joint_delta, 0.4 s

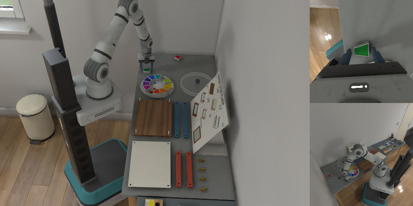R joints -22 45 113 0 21 141, 506 182 29, 0 0 -100, 87 -49 0, 62. Torso joints 556. Base. Camera -451 -1340 1414, 41 60 -69, 83 -55 1

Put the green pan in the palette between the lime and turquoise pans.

R500508498500494500500 B500500500
